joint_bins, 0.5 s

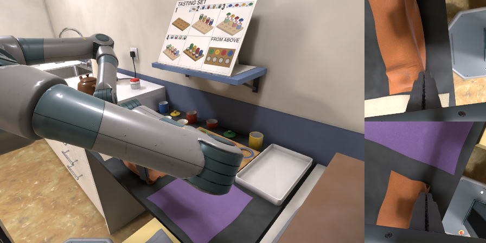R joints 59 47 -88 140 -123 93 170, 378 -193 811, 5 0 -100, -98 -20 -5, 3. L joints 89 6 -119 125 69 -68 34, 377 -20 810, 5 0 -100, -100 0 -5, 3. Torso joints 719. Base. Camera 83 -745 1331, 59 67 -45, 73 -68 -4

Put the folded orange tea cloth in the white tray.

130 128 129 129 131 129 129 9 130 128 130 129 130 127 128 9 164 128 128 128
